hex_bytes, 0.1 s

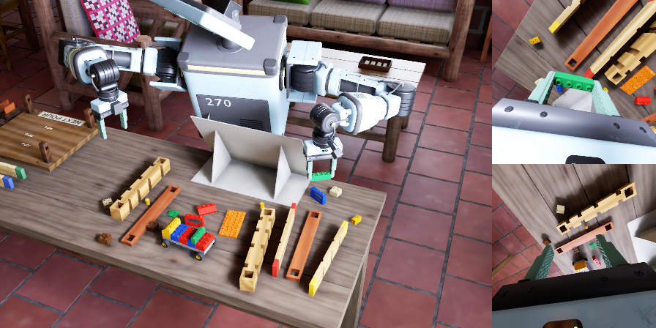R -456 935 1510, -3 100 0, 64 2 77, 75. L 216 1034 1378, 0 100 0, -99 0 -16, 63. Base. Camera 1244, -1 58 81, 100 2 0

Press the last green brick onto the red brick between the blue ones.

80080080080080080052885A92A82480B7FD760853800800800
